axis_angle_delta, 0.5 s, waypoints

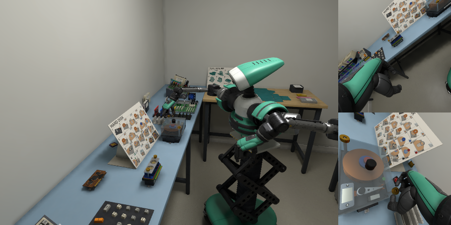R 444 -419 109, -1 -1 -100, 95 32 -1, 15, tips 18 26 106, 17 68 108, 6 43 74, -10 40 65, -22 40 59. L 330 403 224, -1 0 -100, -87 50 0, 21, tips 15 -22 125, 15 -72 126, 7 -43 74, -10 -40 66, -21 -39 60. Base. Camera 834 1079 762, -24 -90 -37, -96 26 -2

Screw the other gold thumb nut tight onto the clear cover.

right position: 0.1 0.1 -0.1; rotation: 0.01 0.00 1.00 64.6; gripper: 1.5; thumb: 0.1 0.1 0.0; index: 0.0 0.0 0.0; middle: 0.0 0.0 -0.1; ring: 0.0 0.0 0.1; little: 0.1 -0.1 0.1
left position: 0.0 0.0 0.0; gripper: 2.1; thumb: 0.0 0.0 0.0; index: 0.0 0.0 0.0; middle: 0.0 0.0 0.0; ring: 0.0 0.0 0.0; little: 0.0 0.0 0.0
base: 0.0 0.0 0.0
